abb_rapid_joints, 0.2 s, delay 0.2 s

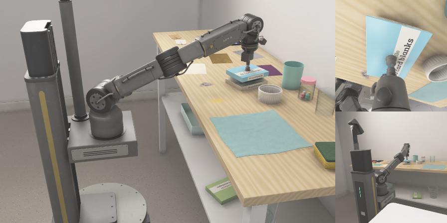R joints 28 58 78 39 -59 105 -33, 662 -58 489, 3 3 -100, 71 -70 0, 0. Torso joints 281. Base. Camera 92 -1394 1029, 15 88 -46, 98 -17 -1
MoveAbsJ [28.0,58.4,78.2,39.1,-59.2,105.2,-32.9], vmax, fine, tool0;
g_MoveTo 0.0;
Set_torso [280.8];
Set_base [0.0,0.0,0.0];

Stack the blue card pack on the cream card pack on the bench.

MoveAbsJ [30.9,58.9,78.3,44.7,-58.2,101.8,-30.9], vmax, fine, tool0;
